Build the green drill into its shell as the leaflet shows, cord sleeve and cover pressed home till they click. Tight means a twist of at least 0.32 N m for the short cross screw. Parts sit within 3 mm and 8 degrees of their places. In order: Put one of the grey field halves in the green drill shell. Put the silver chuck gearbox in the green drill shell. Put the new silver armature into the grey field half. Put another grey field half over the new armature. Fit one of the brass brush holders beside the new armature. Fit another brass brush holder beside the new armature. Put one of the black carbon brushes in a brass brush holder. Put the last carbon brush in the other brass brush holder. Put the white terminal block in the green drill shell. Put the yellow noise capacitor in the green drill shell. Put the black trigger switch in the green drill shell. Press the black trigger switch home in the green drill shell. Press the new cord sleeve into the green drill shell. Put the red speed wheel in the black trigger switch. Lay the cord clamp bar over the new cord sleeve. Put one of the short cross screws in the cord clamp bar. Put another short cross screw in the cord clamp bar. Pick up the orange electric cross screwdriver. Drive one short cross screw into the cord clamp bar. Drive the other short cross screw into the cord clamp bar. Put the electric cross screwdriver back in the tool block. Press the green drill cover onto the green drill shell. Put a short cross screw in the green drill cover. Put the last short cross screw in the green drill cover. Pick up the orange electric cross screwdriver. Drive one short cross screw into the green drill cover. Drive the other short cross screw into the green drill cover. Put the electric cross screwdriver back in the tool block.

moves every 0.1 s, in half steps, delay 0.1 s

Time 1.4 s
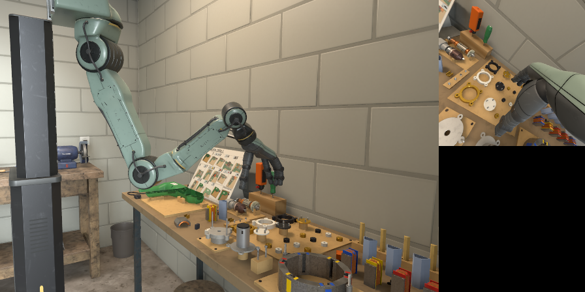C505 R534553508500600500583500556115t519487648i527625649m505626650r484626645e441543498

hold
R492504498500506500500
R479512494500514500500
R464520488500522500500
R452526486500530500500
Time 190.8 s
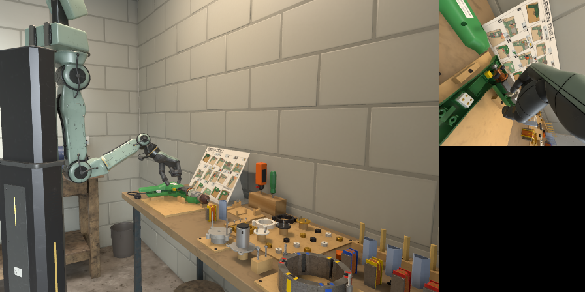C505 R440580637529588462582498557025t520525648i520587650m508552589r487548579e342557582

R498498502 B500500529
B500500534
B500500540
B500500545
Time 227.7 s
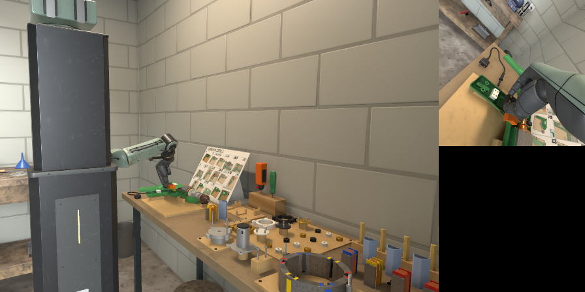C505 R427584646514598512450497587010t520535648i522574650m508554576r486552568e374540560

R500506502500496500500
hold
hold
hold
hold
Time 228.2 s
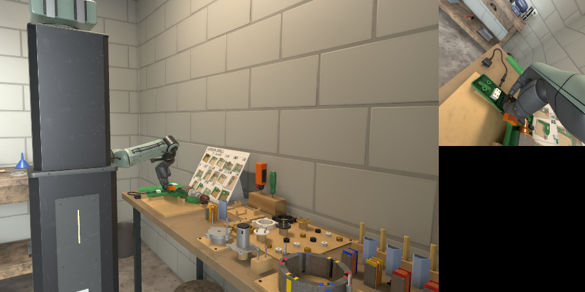C505 R427586647513598512447496585010t520535648i521574650m508554576r486552568e375539561

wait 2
R500502500497502504500
R502504502494502507500
R504504503492504509500
R504502501492504509500
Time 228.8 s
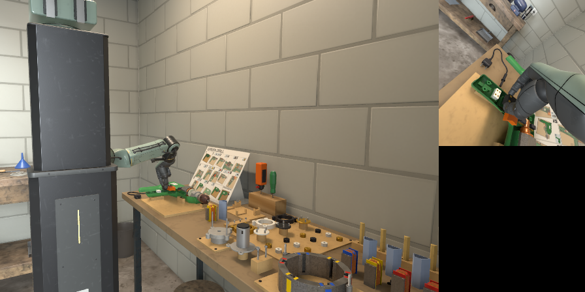C505 R427586647511599510448497585010t520535648i521574650m508554576r486552568e377538562

R502506500
R500510500
R500508500500500500500
R500506500
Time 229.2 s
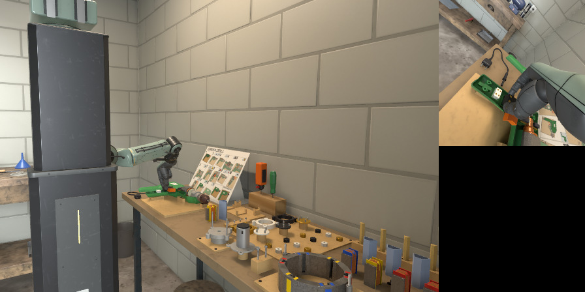C505 R428588647507600507450498586010t520535648i521574650m508554576r486552568e379538564

R502504500
R502502502
R504500503
hold
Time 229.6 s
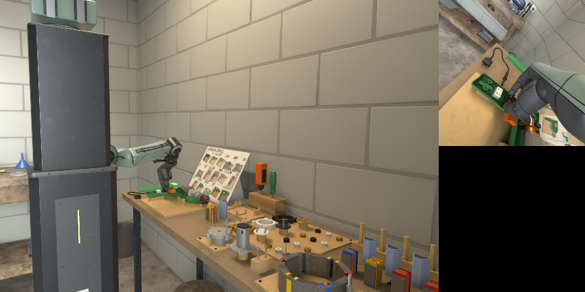C505 R428589647507600506450498586010t520535648i521574650m508554576r486552568e379537564

R498502498503500495500
R496506497508500489500
R495506497509500486500
R493506494509500486500
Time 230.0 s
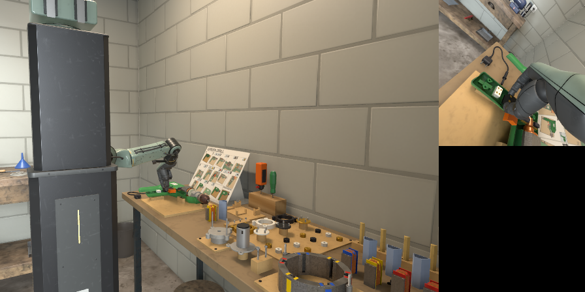C505 R428590647510599509449497586010t520535648i522574650m508554576r486552568e377538562

R495506497
hold
R498504500500500500500
hold
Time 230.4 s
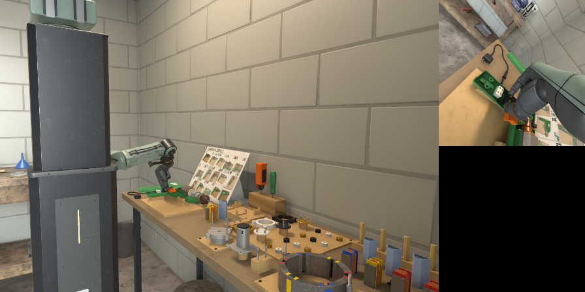C505 R428590647517598513449497586010t520535648i522574650m508554576r486552568e373540559

hold
Rt501509498i501491498
Rt501500500i500499500
Rt500499500i500501500
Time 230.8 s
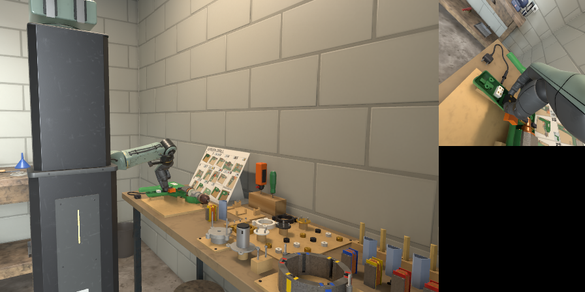C505 R427590647517598513449497586010t520535648i521575650m508554576r486552568e373540559

hold
Rt500499500i500500499
Rt500499500
Rt501496500i500503500
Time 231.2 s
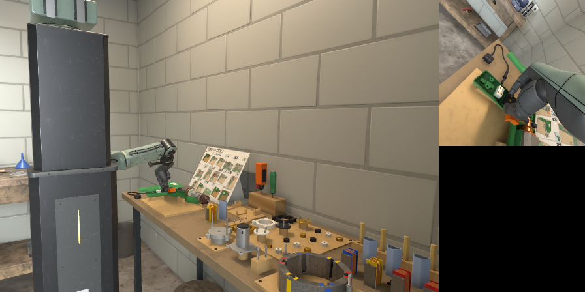C505 R427590647517598513449497586013t520533648i521577650m508554576r486552568e373540559

Ri500503500
Rt500498500m500500501r500500501
Rt500501500i500502500m500499502r500499502
Ri499502500m500499506r500498505
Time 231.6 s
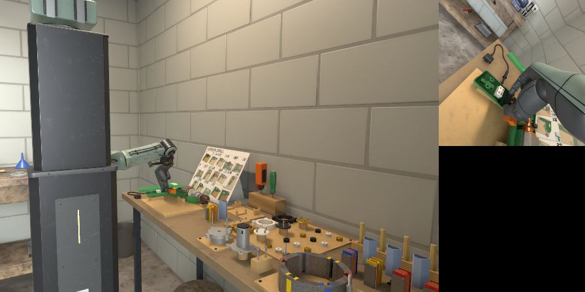C505 R427590647517598513449497586018t520530648i521580650m508554576r486552568e373540559

Rt499501500m500499508r500498507
Rm500500507r500499506
Rm500500503r500499505
Rm500500503r500499504
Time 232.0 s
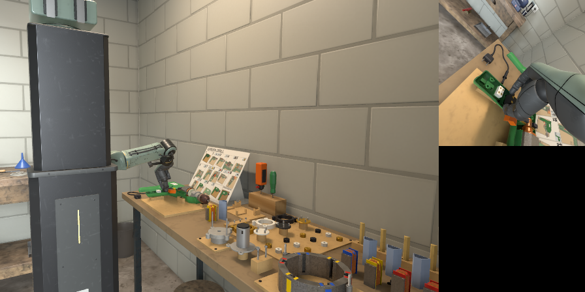C505 R427590647517598513449497586017t520531648i520582650m508552584r487549575e373540559

hold
Rm500500503r500500502
R500500500500500502500m499500503
R502496498499498504500
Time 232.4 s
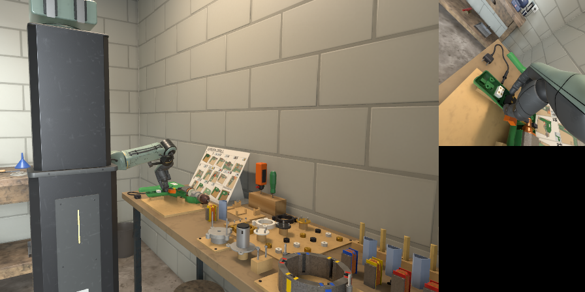C505 R427590647517598513449497586017t519531648i520582650m508552587r487548579e373540559

R504494499497496504500
R504494499497496504500
R504496501499496504500
R502498500500498502500
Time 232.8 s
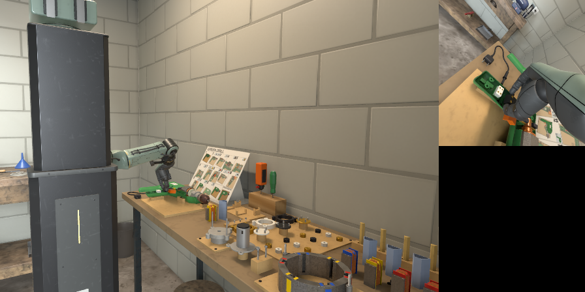C505 R428589647514598512447497585017t519531648i520582650m508552589r487548579e375539561

hold
hold
Ri500499500
Rt500503500i500495500
hold
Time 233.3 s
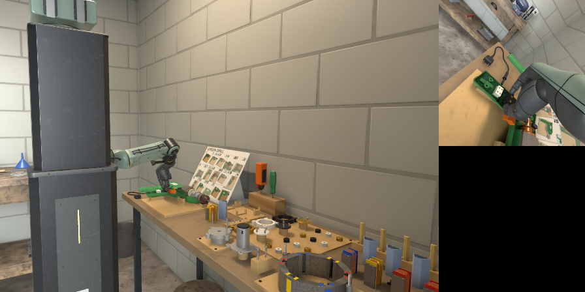C505 R428589647513598512447496585017t519531648i520582650m508552589r487548579e376539561

Rt500503500i500495500
Rt500503500i500495500
Ri500498500
Ri500496499
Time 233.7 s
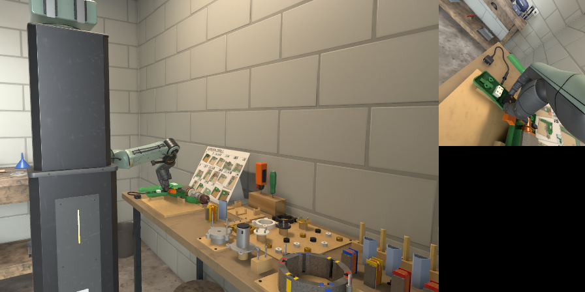C505 R428589647513598512447496585011t519534648i521577651m507552589r487548579e376539561

Rt501509498i502489497m500500497r500500497
Rt502516495i503483494m501500496r500500496
Rt502518495i503482494
Rt502519495i503482494m500500496r500500497
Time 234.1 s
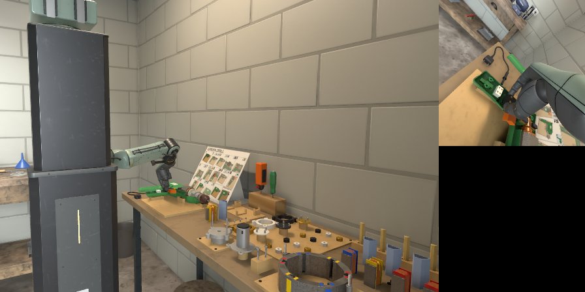C505 R428589647513598512447497585010t520535648i521575650m508552586r487549576e376539561

Rm500500496r500500497
Rm500500496r500500497
Rm500500496r500501497
Rm500500496r500501497
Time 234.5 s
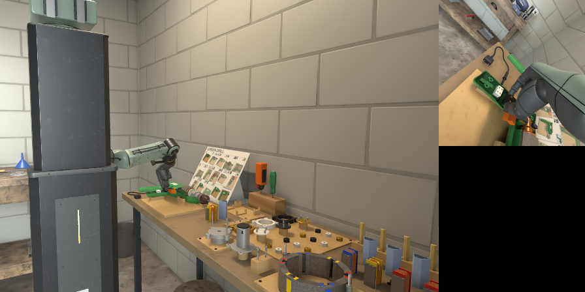C505 R428589647513598512447496585009t520535648i522575650m508552582r487549573e376539561

hold
Rm500501497r500501497
hold
R500496500
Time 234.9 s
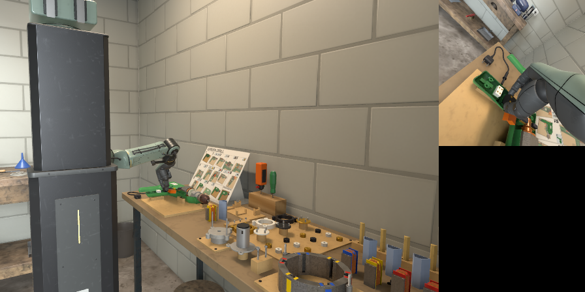C505 R428589647513598512447497585010t520535648i522575650m508553577r486550569e376539561

R500492500m500501499r500502499
R500488500
R500490500
R500494500
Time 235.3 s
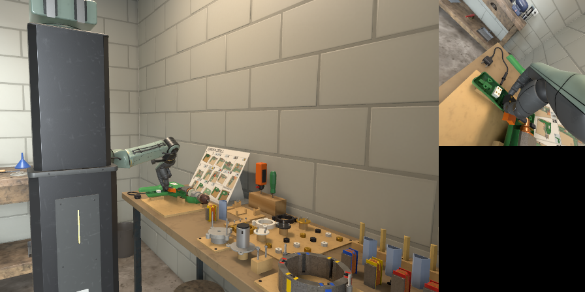C505 R428587647513598512447496585010t520535648i522575650m508554576r486552568e376539561

hold
hold
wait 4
R496502499506504493500
R492502498509510486500
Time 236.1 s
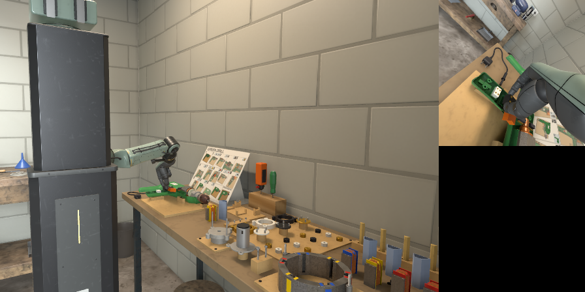C505 R428587647513598512447496585010t520535648i522575650m508554576r486552568e376539561

R490502498512510482500
R492502500512510482500
R494506501506506489500
R498510500
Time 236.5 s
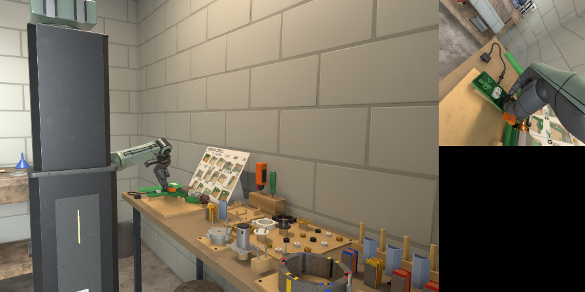C505 R427587647526595519453496588010t520535648i522575650m508554576r486552568e368542555

R502510500t503519495i502483495
R502510500
R502504500
R502500500
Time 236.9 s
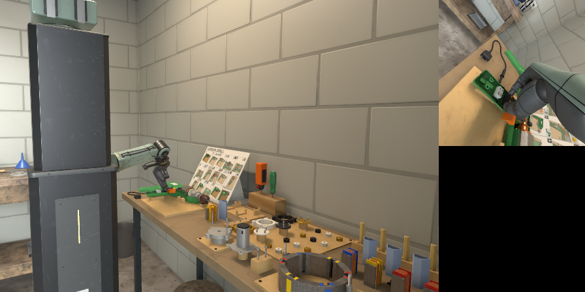C505 R427590647527594519453496588010t520536648i521575650m508554576r486552568e366542554

R504502503
R504502503500500498500
R502504502506500493500
R498506500508500489500
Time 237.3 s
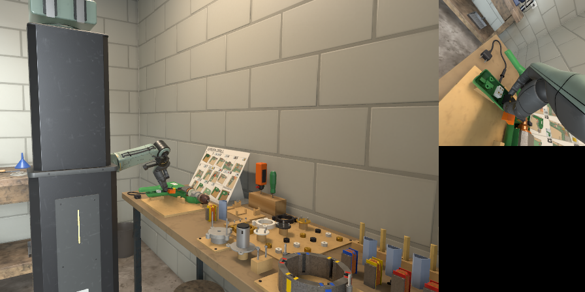C505 R427590647528594519453496588010t520536648i521575650m508554576r486552568e367542554

R496510499509500486500
R496510499509500486500
R496510499
hold
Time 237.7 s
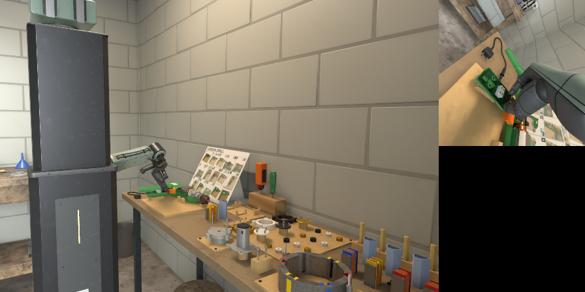C505 R427590647536590525452495588010t519536648i521575650m508554576r486552568e362543550

R500506500
hold
hold
R500504500
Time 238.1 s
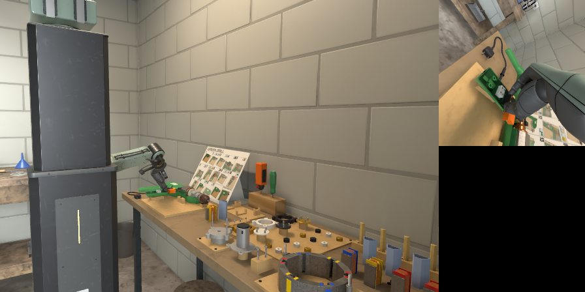C505 R427590647537589525452495588010t519536648i521575650m508554576r486552568e361543549

R500500500
R500496500
R500492500
hold
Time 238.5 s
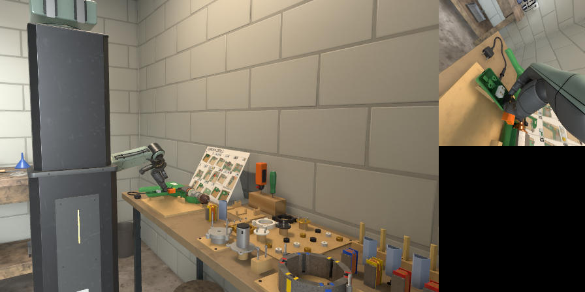C505 R427590647537589525452495588010t520535648i521575650m508554576r486552568e361543549

hold
hold
hold
hold
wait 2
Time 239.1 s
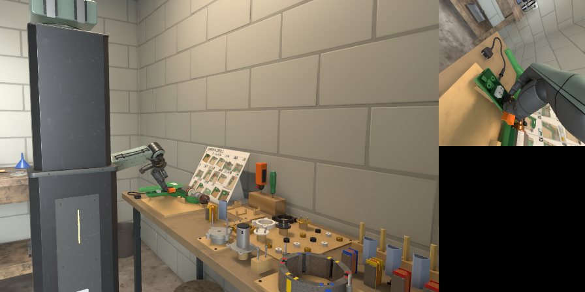C505 R427589647537589526452494588010t520536648i521575650m508554576r486552568e361543549

R500496500497494505500
R502492500494488511500
R505492503491484512500
R506494501492486511500
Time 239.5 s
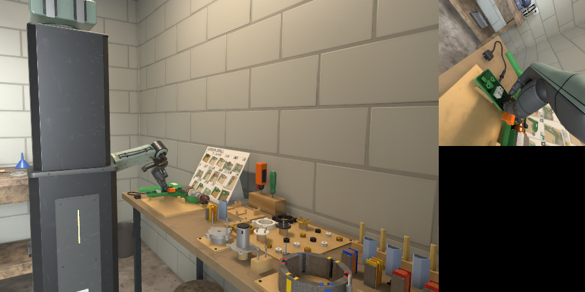C505 R427588647531592525447495585010t520536648i521575650m508554576r486552568e364543552

R504500501494492507500
R500506500
R498510500
R498508500
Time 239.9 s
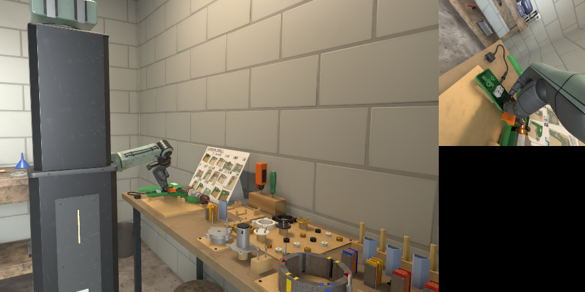C505 R427589647525594523443495582010t520536648i521575650m508554576r486552568e369541555

R502506500
R504504503
R505502503
R505502503500500498500
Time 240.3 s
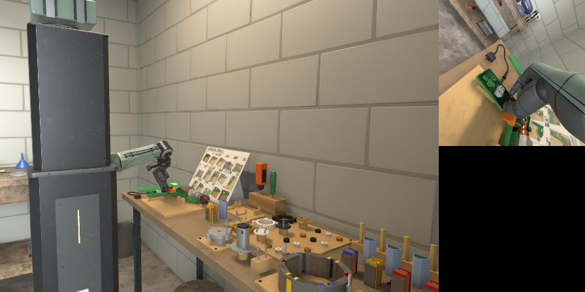C505 R427590647525594523443495582010t521536649i521575650m508554576r486552568e369541555

R504506501504500493500
R500508500506500489500
R498510500509500488500
R498512498507500487500
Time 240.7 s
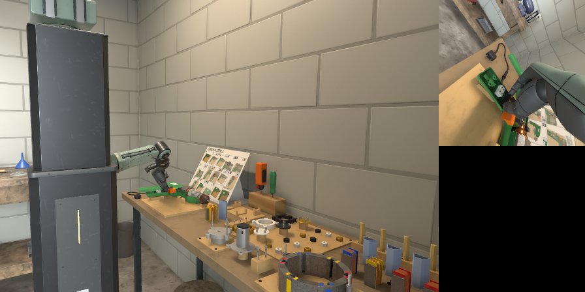C505 R427590647530591527443495582010t522536649i521575650m508554576r486552568e367542554

R498512498504500491500
hold
R500510500
hold
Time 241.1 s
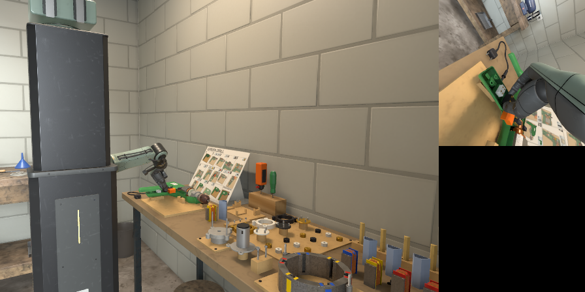C505 R427590647535589530443495582010t521536649i521575650m508554576r486552568e363543551

Rt500518494i503482494
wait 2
R500506500
R500502500
R500498500
R500496500
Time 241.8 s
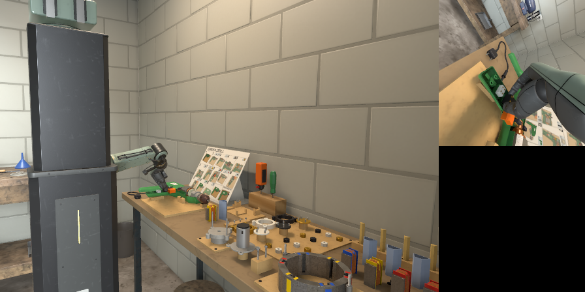C505 R427590647535589530443495582010t521536648i521575650m508554576r486552568e363543551

R500496500
hold
hold
hold
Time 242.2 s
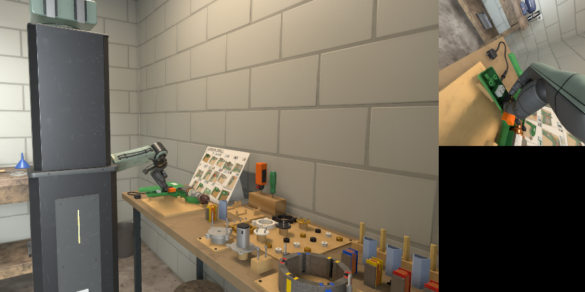C505 R427589647535589529442496582010t520536648i521575650m508554576r486552568e363543551

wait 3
R502496500497502504500
R502492500494506509500
R502490502491508512500
R502492502492508511500
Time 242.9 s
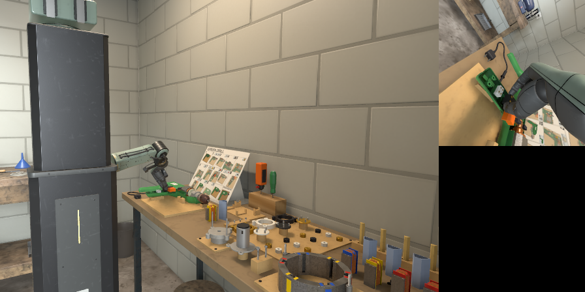C505 R427588647532591526445496583010t520536648i521575650m508554576r486552568e365542552

R502500502494504507500
R500508500
R500510500
R500508500
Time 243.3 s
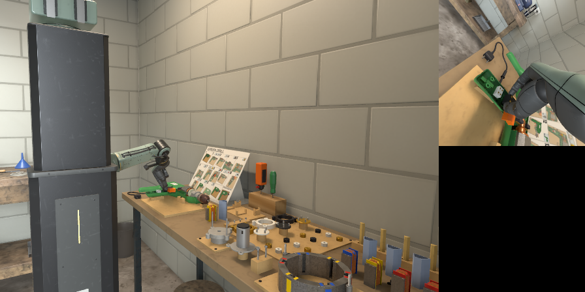C505 R427589647528593522447496585010t520536648i521575650m508554576r486552568e367542554

hold
R502502502
R504500503
R504500503502500498500
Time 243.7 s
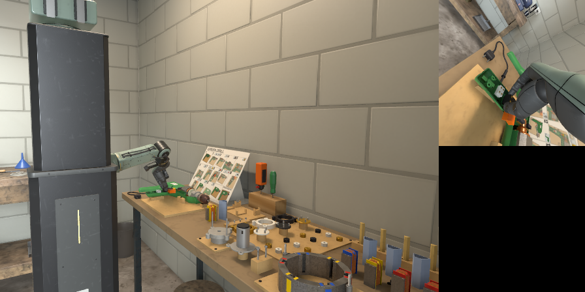C505 R427590647529593522447496585010t520535648i521575650m508554576r486552568e367542554

R500504500506500493500
R498506500509500488500
R496508499509500486500
R496508497509500488500
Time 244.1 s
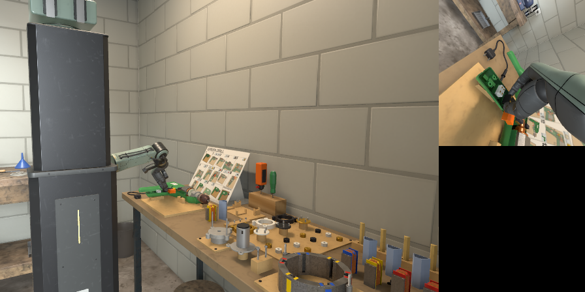C505 R427590647534590526447496585010t520535648i521575650m508554576r486552568e365542552

R498508498506500493500
R498508500
hold
hold
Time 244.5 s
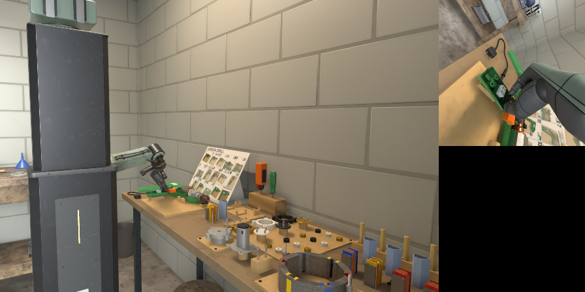C505 R426590647538588528447496585010t519536648i521575650m508554576r486552568e361543549

hold
R500502500
R500498500
R500496502
R500492500
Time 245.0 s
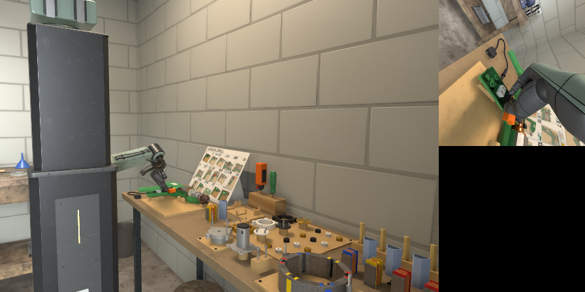C505 R426590647538588528447496585010t519536648i521575650m508554576r486552568e361543549

hold
hold
hold
hold
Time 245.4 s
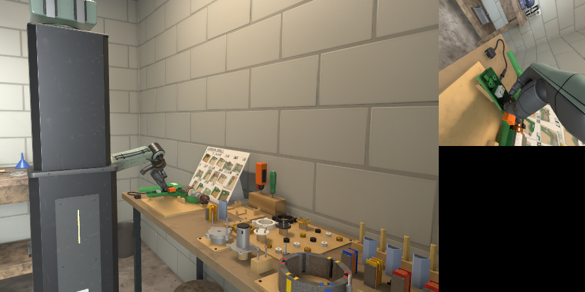C505 R426589647538588529447495585010t519536648i521575650m508554576r486552568e361543549

R500500500
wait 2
R502496500496498507500
R504492501491498514500
R505490503490498518500
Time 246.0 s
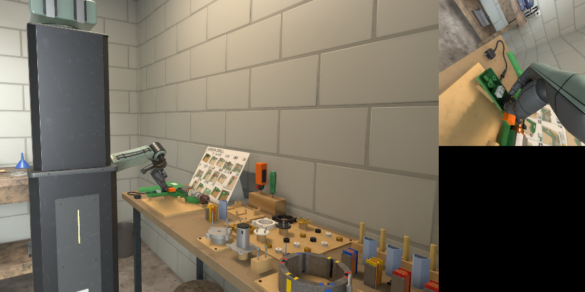C505 R426589647534590527446495584010t519536648i521575650m508554576r486552568e362543550

R505492503490498518500
R504500501494498511500
R500506500
R496510499
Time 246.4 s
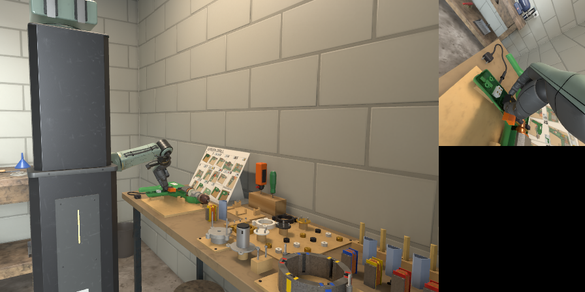C505 R427589647525594522446494584010t519536648i521575650m508554576r486552568e369541555

R498508500
hold
R504502503
R504502503
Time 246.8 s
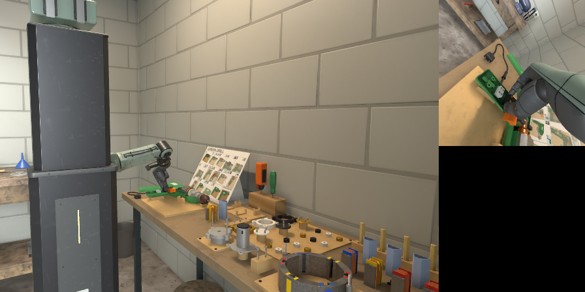C505 R427590647525594522446494584010t519536648i521575650m508554576r486552568e368541555

R504502503
R502506500503500495500
R500508500506500489500
R498510498509500486500
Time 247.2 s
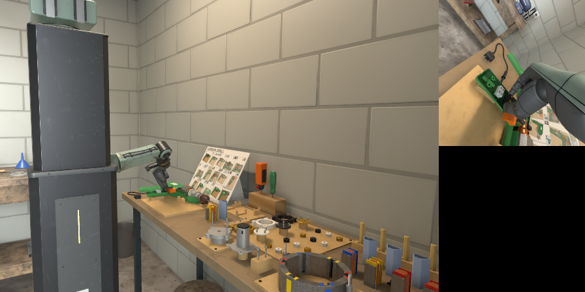C505 R427590647527593524446494584010t520535648i521575650m508554576r486552568e368542555

R498512498509500488500
R498510498504500493500
R498510500501500496500
hold
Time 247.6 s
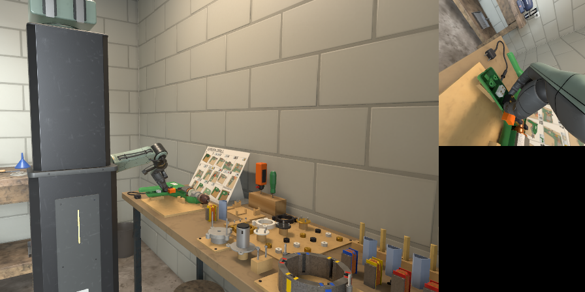C505 R427590647534589529445494584010t520536648i521575650m508554576r486552568e364543551

hold
hold
R500506500
R500502500
R500498500
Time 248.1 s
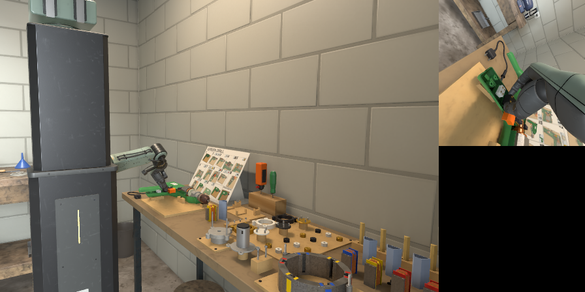C505 R427590647534589529445494584010t520536648i521575650m508554576r486552568e363543551

R500496500
R500496500
hold
hold
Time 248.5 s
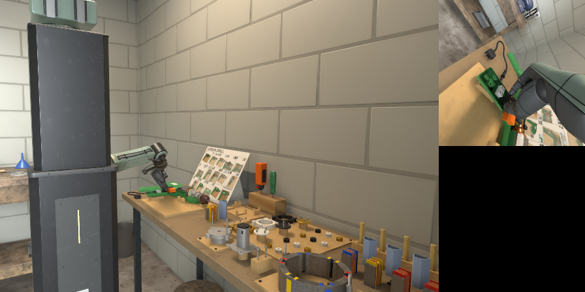C505 R427589647534589529445494584010t520535648i521575650m508554576r486552568e363543551

hold
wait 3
R502496500497500505500
R502492500494502509500
R504490503492504511500
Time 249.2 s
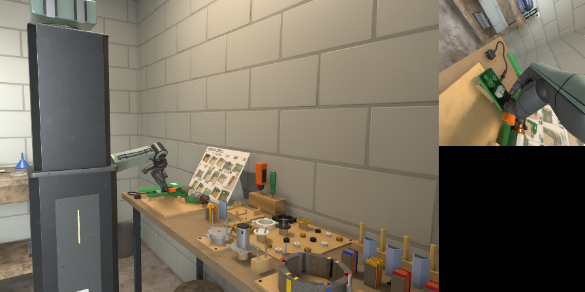C505 R427589647533590528445494584010t520535648i521575650m508554576r486552568e364543551

R504492503492502511500
R502500502494500507500
R500508500
R500508500
